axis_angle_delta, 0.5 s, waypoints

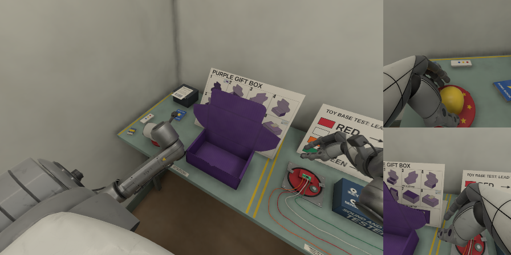R 572 -80 238, 6 57 -82, 99 -11 0, 10, tips 15 32 135, 16 69 135, 7 47 80, -10 44 71. L 509 474 53, 54 11 -83, 20 -98 0, 68, tips 12 -9 134, 25 -93 136, 6 -93 135, -11 -94 131. Base. Head 33 46. Camera 122 44 659, 58 38 -72, 54 -84 0

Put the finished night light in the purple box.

right position: 0.0 0.1 0.0; gripper: 1.1; thumb: 0.0 0.0 0.0; index: 0.0 0.1 0.0; middle: 0.0 0.0 -0.1; ring: 0.0 -0.1 0.0
left position: 0.6 0.2 -1.0; rotation: -0.11 -0.86 -0.50 0.1; gripper: 5.4; thumb: 0.1 -0.7 0.0; index: 0.0 0.8 0.0; middle: 0.0 0.8 0.0; ring: 0.0 0.8 0.0
base: 0.0 0.0 0.0
